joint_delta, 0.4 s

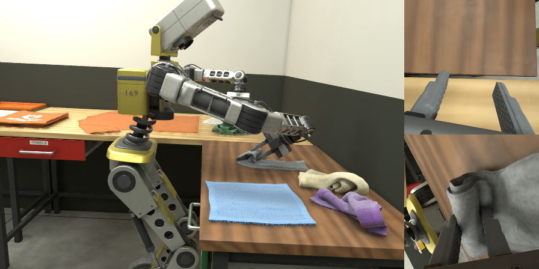R joints 72 23 -86 63 125 -99 -20, 402 -66 840, -69 39 -62, 54 -30 -79, 26. L joints 85 79 -85 108 116 -82 -75, 368 291 919, -10 -46 -88, -98 22 0, 55. Torso joints 354. Base. Camera 135 -1266 1184, 5 97 -22, 100 -4 5

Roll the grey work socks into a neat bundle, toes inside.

R529502502490473492496504 B500500500
